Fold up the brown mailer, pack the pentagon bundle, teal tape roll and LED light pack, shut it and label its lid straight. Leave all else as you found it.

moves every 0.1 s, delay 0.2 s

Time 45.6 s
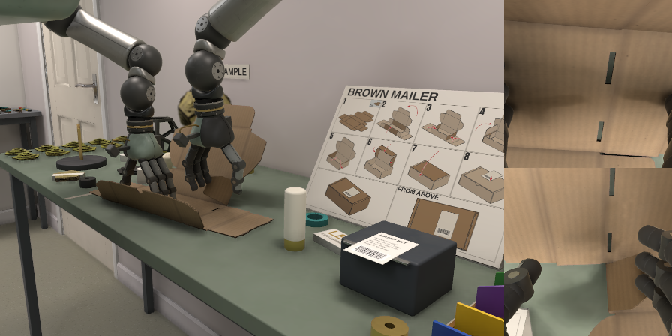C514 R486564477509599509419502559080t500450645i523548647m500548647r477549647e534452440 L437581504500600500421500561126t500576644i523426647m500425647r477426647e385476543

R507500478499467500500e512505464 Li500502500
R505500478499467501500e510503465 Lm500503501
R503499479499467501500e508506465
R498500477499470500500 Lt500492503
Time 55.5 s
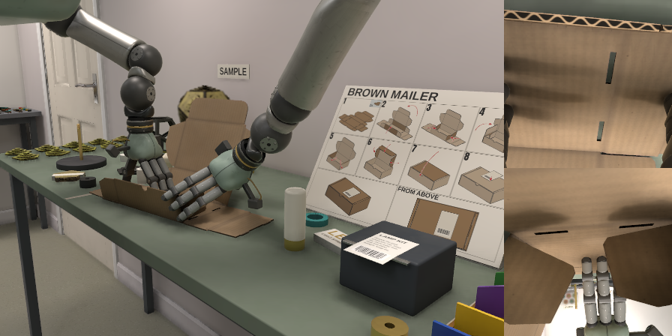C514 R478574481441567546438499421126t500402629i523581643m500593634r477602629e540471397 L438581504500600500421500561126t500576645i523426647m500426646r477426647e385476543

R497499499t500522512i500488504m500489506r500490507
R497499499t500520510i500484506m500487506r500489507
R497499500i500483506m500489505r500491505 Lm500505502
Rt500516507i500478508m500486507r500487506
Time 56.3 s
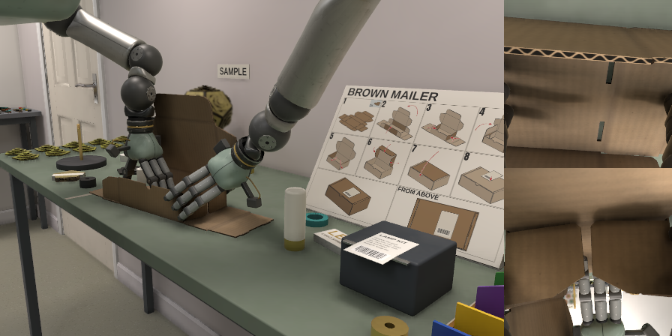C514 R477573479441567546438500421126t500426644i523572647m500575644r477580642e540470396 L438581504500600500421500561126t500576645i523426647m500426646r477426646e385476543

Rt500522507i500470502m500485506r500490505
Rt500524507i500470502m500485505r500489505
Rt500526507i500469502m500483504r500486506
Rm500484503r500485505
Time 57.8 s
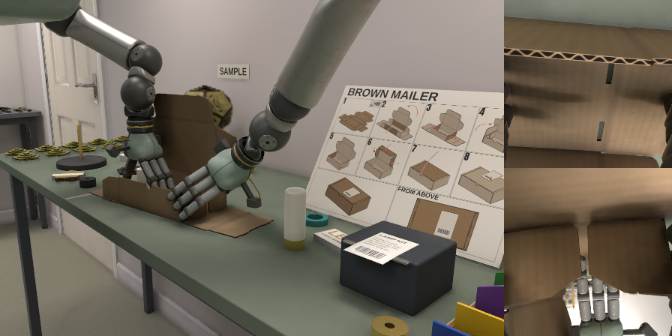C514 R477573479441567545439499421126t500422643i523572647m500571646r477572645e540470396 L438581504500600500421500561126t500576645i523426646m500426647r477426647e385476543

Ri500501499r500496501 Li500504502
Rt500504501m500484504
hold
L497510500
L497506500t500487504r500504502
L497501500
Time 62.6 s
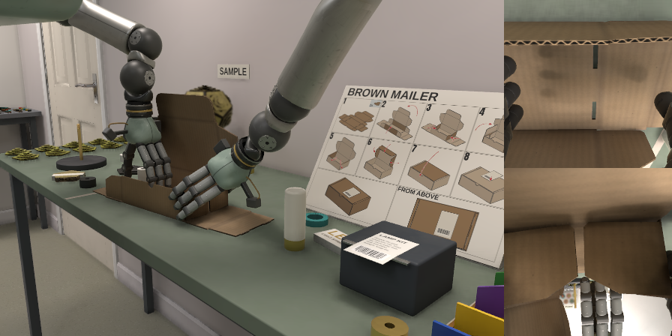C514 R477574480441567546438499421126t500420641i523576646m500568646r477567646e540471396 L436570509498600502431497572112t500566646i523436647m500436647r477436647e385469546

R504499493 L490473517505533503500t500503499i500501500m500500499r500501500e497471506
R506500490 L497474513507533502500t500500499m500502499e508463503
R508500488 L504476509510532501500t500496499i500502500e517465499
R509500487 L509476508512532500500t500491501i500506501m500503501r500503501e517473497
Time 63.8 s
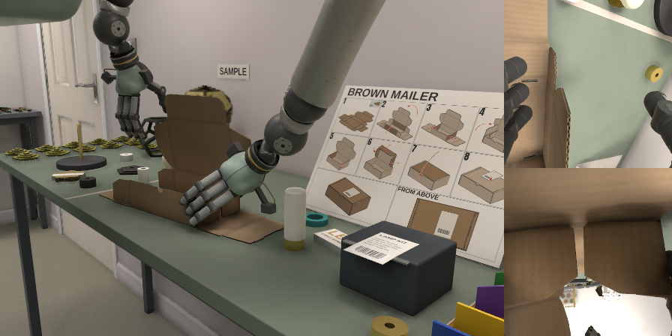C514 R484574471441567546438499422126t500420641i523576646m500568646r477567646e540467388 L441539524526590536552456573099t500559645i523443647m500442647r477442647e388435550

L542498465500500500500e559489465
L542498464e553487461
L537498468e542491465
L529498474
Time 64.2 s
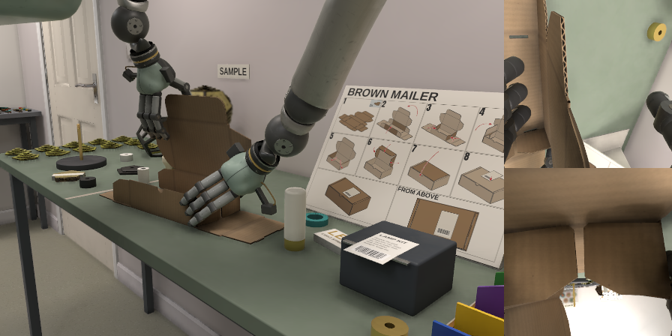C514 R484574471441566546438499421126t500420641i523576646m500568646r477567646e540467388 L459537511529588537555453569101t500560645i523441647m500441647r477442647e409430539

L516498485
hold
hold
hold
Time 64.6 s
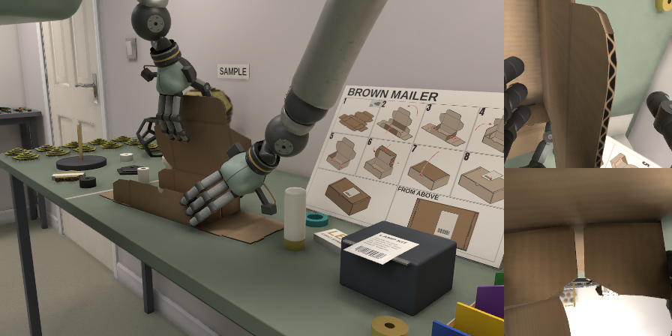C514 R484574471441566546438499422126t500420641i523576646m500568646r477567646e540467389 L470536502529588537555453569101t500560645i523441647m500441647r477442647e423428527

L506502508t500497500i500502500m500502500r500502500
L513504517t500493500i500505500m500505500r500505500
L517505524t500490500i500509500m500509500r500508500
L518506526t500489500i500511500m500511500r500511500
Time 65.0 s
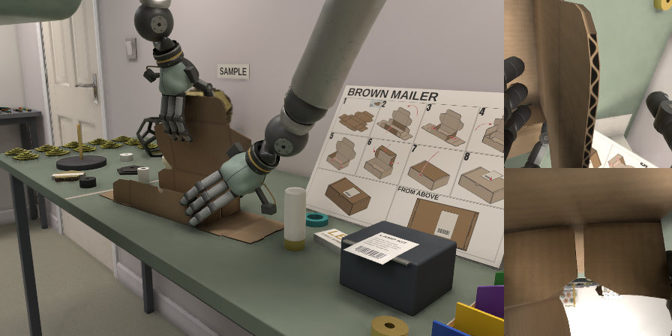C514 R484574471441566546438499422126t500420641i523576646m500567646r477567646e540467389 L472537504529588537555453569100t500559645i523442647m500442647r477442647e422428527

L519508526i500512500m500512500r500499500
L519510525i500499500m500498500r500497500e498507503
L516512522501500499500t500496500r500495500
R499502499 L512513517502500498500t500495500
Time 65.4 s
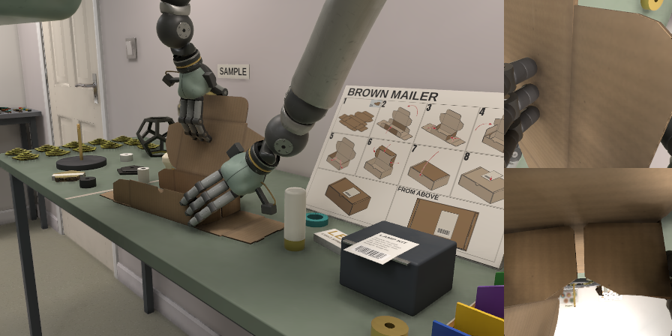C514 R484574471441566546438499422126t500419641i523576646m500568646r477567646e540467389 L480541515529589536555454569079t500549645i523452646m500452646r477448647e419431531

L507512510502500498500t500493500
L503511505503500497500t500498500i500505500m500506500r500504500
L501511503504500496500t500485499i500513501m500514501r500512501
L500511502505500496500t500472495i500520500m500520500r500519500
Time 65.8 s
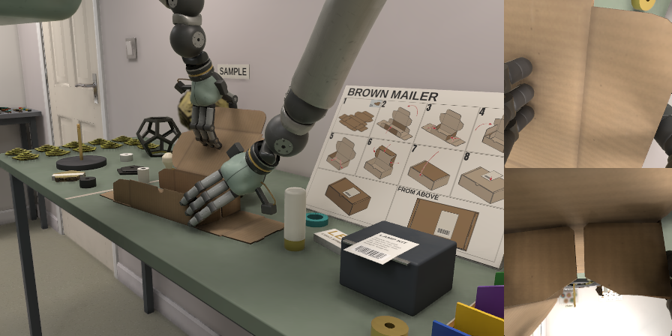C514 R484574471441567546438499422126t500419641i523576646m500568646r477567646e540467389 L485545521529588538555452569081t500545645i523447646m500447646r477445646e419434531

L500510502506500496500t500469493i500520500m500520500r500519500
L500509501506500495500t500473493i500518499m500519499r500519499
L499509500507500494500t500474490i500522496m500523496r500527496
L499509500509499493500t500476491i500520496m500520496r500529497e507518493
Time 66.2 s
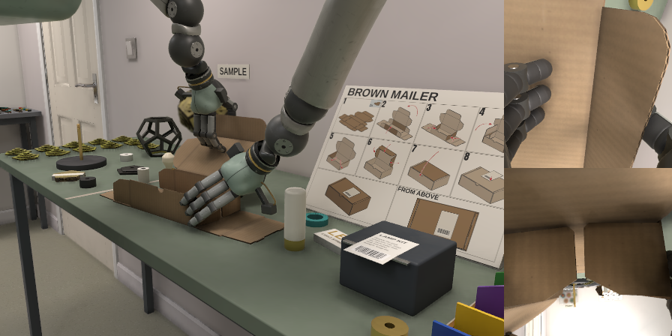C514 R484574471441566546438499422126t500419641i523576646m500568646r477567646e540467389 L485549522532585541553448567042t500525642i523466646m500464646r477455646e421437530

L498509499509499493500t500476490i500517497m500517497r500528497e506521495
L496510497508500494500t500482493i500510499m500511499e504522496
L495509494507500494500t500489496m500505500r500506500e504521494
L494508492507500495500t500515506i500489504m500490504r500493504e504523494
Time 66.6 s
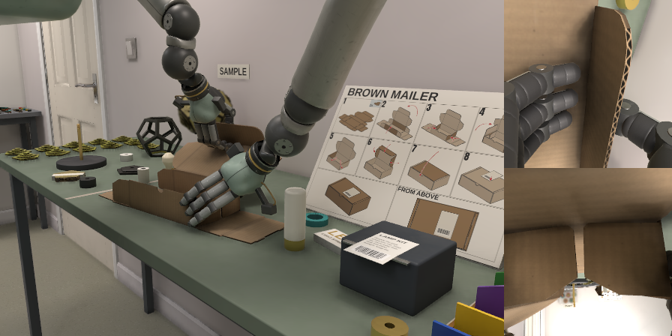C514 R484574471441566546438499421126t500419641i523576646m500567646r477567646e540467389 L486551523539578550548437561008t500512639i523487642m500486642r477482643e422442529

L495508492506500496500t500522507i500485504m500485504r500489504e503523494
L496507493504500496500t500523506r500488504e501519496
Lt500515502i500489502m500489502r500488503
L497502497t500509501i500491502m500491502r500490502
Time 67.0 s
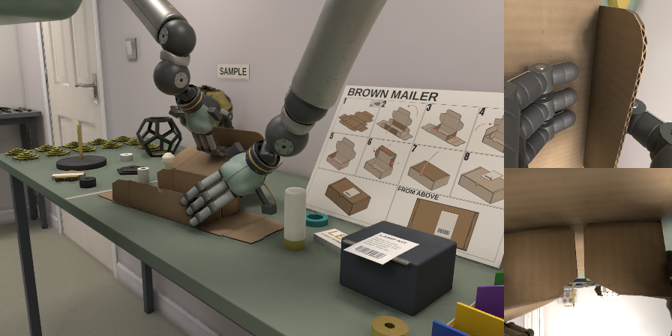C514 R484574471441566546438499421126t500420641i523576646m500568646r477567646e540467389 L485554522544570557543428555026t500526645i523481645m500482645r477481645e423451528

Lt500504500i500492502m500492502r500490502
R499499500500500500500 L499499500t500499500i500493502m500493502
Lt500496499
Lt500494499
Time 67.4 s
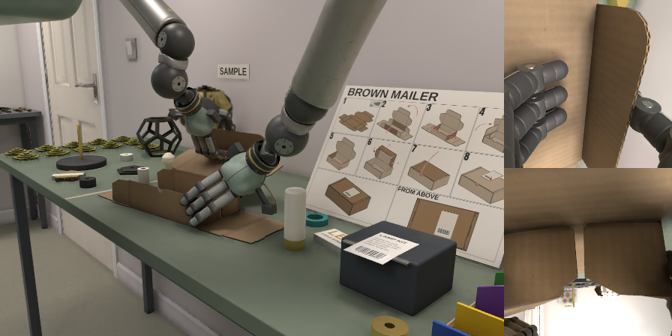C514 R484574471441566546439499421126t500420641i523576646m500568646r477567646e540467389 L485554522545569557543427554045t500538646i523474647m500474647r477474647e423453528

Lt500493499i500498500m500498500
Lt500492499i500499500m500499500r500498501
Lt500491499
Lt500491498i500500499m500501499r500499500
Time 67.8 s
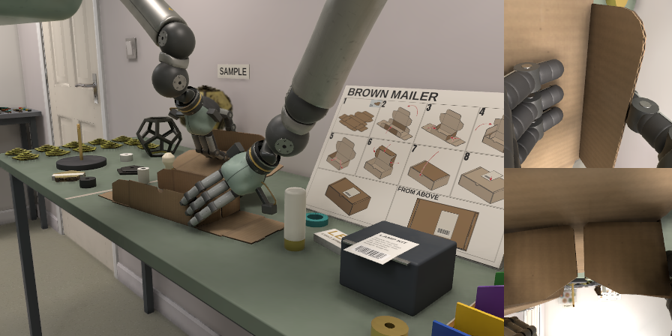C514 R484574471441566545439499421126t500420641i523576646m500567646r477567646e540467389 L485554522545569557543427554045t500534646i523471647m500471647r477471647e422452528

Lt500492498i500503499m500503499r500501499
Lt500493498
R499500500 L497501497501500499500t500494499r500503500
R499501500500501499500 L496505495503500497500r500503500e501513496
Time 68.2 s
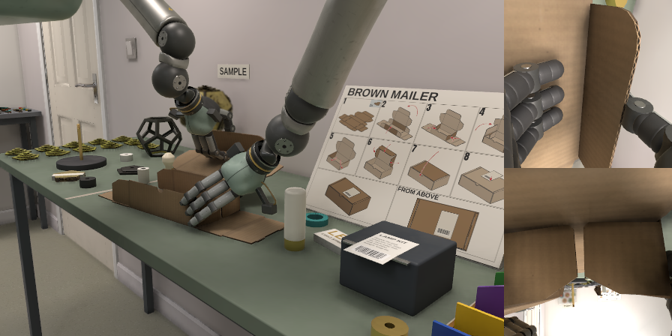C514 R484574471441566545439499421126t500420641i523576646m500567646r477567646e540467389 L485554522545569557543427554038t500528645i523472647m500473647r477471647e422452528

R499502500 L495508493505500496500i500501500m500501500e501522494
R499502500500501499500 L496507493506500496500e501523495
L497505495505500496500e499520495
L498504496504500496500e498517497
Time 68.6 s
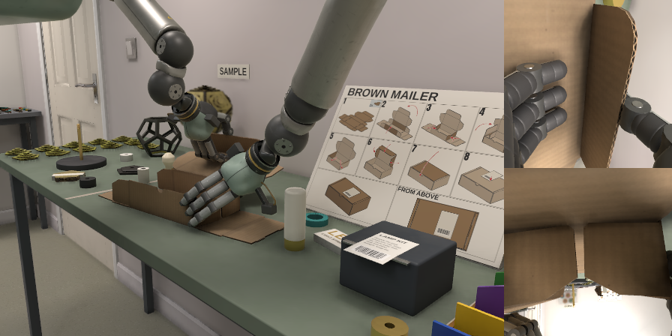C514 R484574471441567546438499421126t500420641i523576646m500568646r477567646e540467389 L485556521547564561540423550033t500526645i523475646m500475646r477476647e423457527

L498504497503500496500t500497500i500498501m500498501e497515498
Lr500497500e498509498
Li500497501m500497501r500496500
L499501497501501499500t500498499
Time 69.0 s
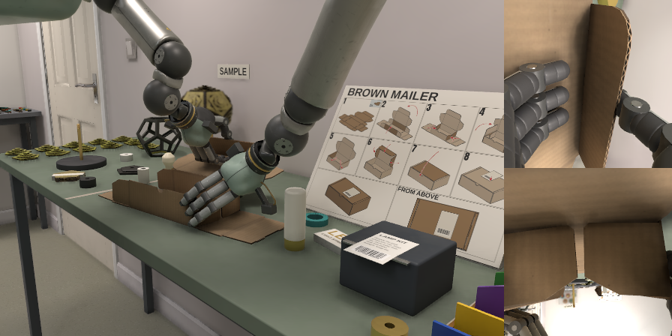C514 R484574471441567546438499421126t500420641i523576646m500568646r477567646e540467389 L484557521550558564536419546032t500526645i523476646m500476646r477477646e421464526

Li500497501m500497501
Lt500499499i500497501r500496501
L498500497500500499500t500499499i500496501m500496501r500495501
L496495495499500500500t500503499i500492500m500492500r500491501
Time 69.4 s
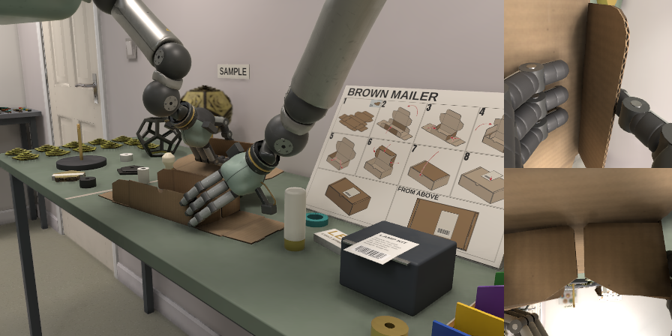C514 R484574471441567546438499421126t500420641i523576646m500568646r477567646e540467389 L484557521550558564536418545033t500526645i523475647m500475647r477476646e421465526

L494490492497500501500t500508499i500488500m500487500r500487500
L492486490496500502500t500512499i500484499m500483499r500483500
L490483489495499503500t500516499i500480499m500480499r500480499e502491501
L486483491491493505500t500518498i500478498m500479498r500478498e514471495
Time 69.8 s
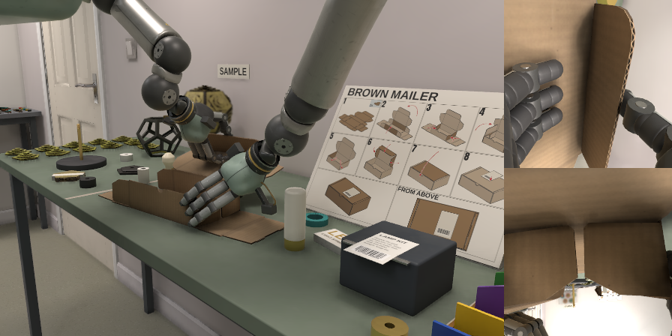C514 R484574471441567546438499421126t500420641i523576646m500568646r477567646e540467389 L483554519549561563538420547045t500532645i523469647m500469647r477469646e420464527

L481483495487487507500t500519499i500478498m500479498r500478498e514459497
L477484500484482509500t500519498i500490499m500489499r500488499e506457502
L474487503481479510500t500516498i500499501m500498501r500498501e498456507
L473491506482476507500t500511499m500503502r500504502e496460506
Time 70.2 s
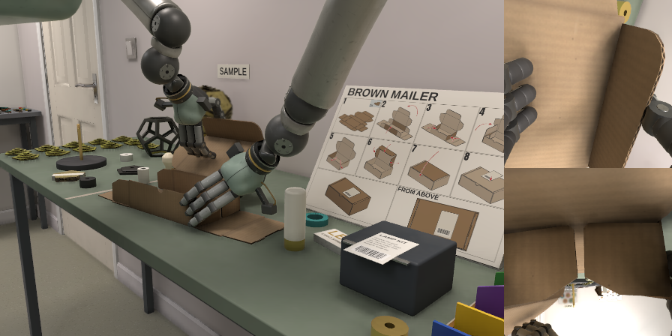C514 R484574471441566546438499421126t500420641i523576646m500568646r477567646e540467389 L477547517536574558537432564088t500552644i523445645m500446645r477445645e423454527

L473495509485474503500t500499501i500504501m500504501r500505501e494465505
L472499512487472500500t500493503e491470506
L471501514489470498500t500491502r500502500e486482511
L470502514489469497500e477494519
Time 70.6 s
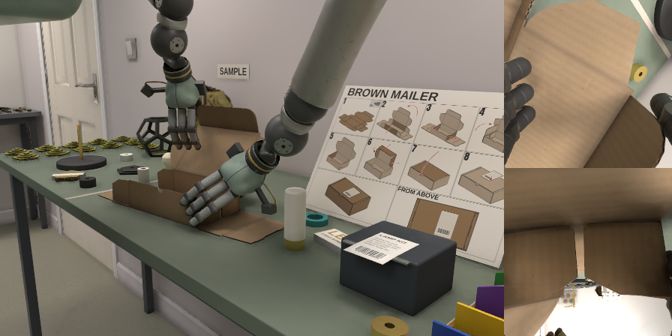C514 R484574471441567546438499421126t500420641i523576646m500568646r477567646e540467389 L465545520510588546513453588097t500562643i523447646m500447646r477447646e422436529

L469503512489470497500
L470505509490470497500
L471506505490471498500
L471505503490471498500
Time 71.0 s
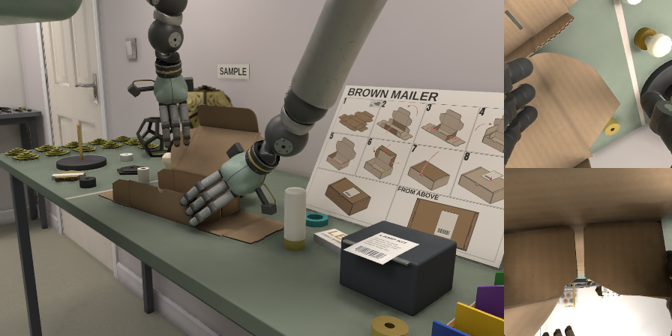C514 R484574471441567546438499421126t500420641i523576646m500568646r477567646e540467388 L452546525496595532469468590089t500555645i523448646m500448646r477448646e412432537

L472505502491472497500
L475505502492475497500
L481504500493480495500
L495500496495492486500
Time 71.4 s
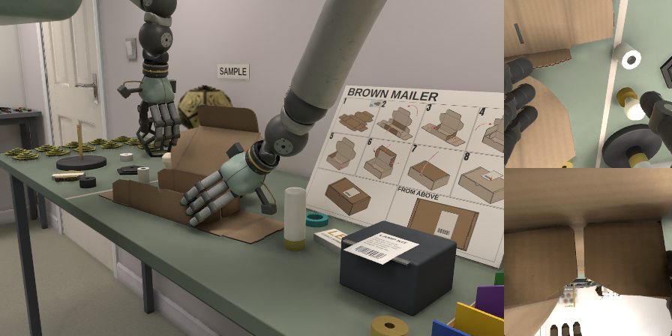C514 R484574471441567546438499421126t500420641i523576646m500568646r477567646e540467388 L440549526490598515432482571088t500554645i523448646m500448646r477448646e398437546

L507496493498503476500
L511494492500508469500
L511495491500509467500
L510496492500508467500
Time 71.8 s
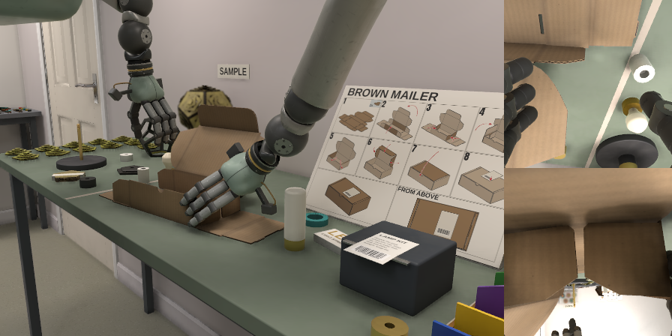C514 R484574471441567546438499421126t500420641i523576646m500568646r477567646e540467388 L440549524514599508425505566088t500554645i523448646m500448646r477448646e380440552

L509497493500508468500
L508499494500508469500
L506499495501507471500
L503499499502504481500
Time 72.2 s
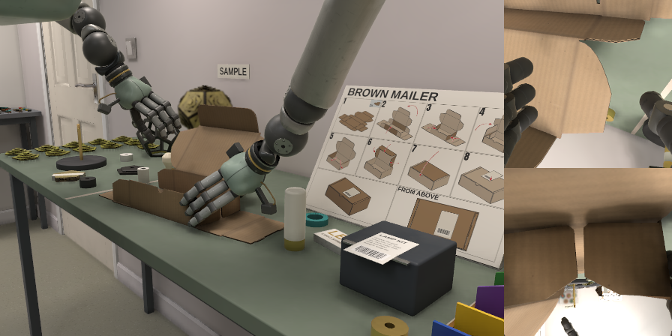C514 R484574471441567546438499422126t500420641i523576646m500568646r477567646e540467388 L445547520558582504443537573088t500554645i523448646m500448646r477448646e348451553

hold
hold
hold
hold
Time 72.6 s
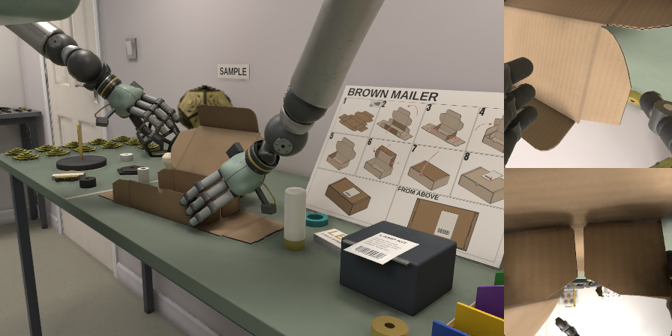C514 R484574471441567546438499422126t500420641i523576646m500568646r477567646e540467388 L447546519574567502456547576088t500554645i523448646m500448646r477448646e333460547

hold
hold
L499499498
hold
hold
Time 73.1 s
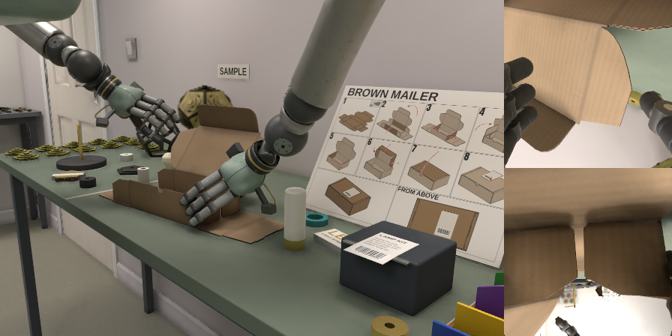C514 R484574471441567546438499422126t500420641i523576646m500568646r477567646e540467388 L447547519574567502456547576088t500554645i523448646m500448646r477448646e333460547

hold
L505506505e509500503
L510513510e516504504
L514515513e518506504
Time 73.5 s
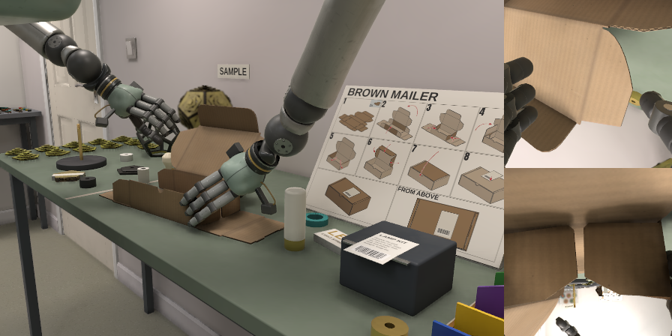C514 R484574471441567546438499422126t500420641i523576646m500568646r477567646e540467388 L447547519574567502456547576088t500554645i523448646m500448646r477448646e333461547

L514515511
L515509502
L514503493
L513500490
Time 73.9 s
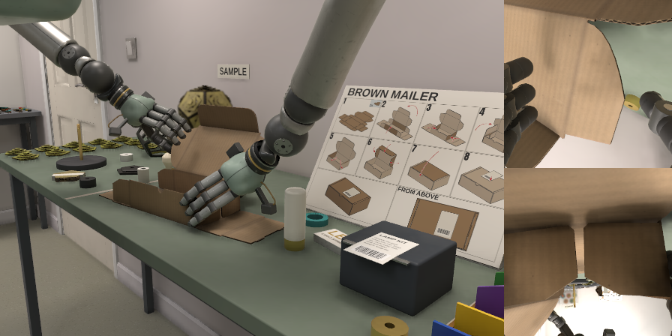C514 R484574471441567546438499422126t500420641i523576646m500568646r477567646e540467388 L453554524574567502456547576088t500554645i523448646m500448646r477448646e340463549

L511500490
L506499493
hold
L497495495
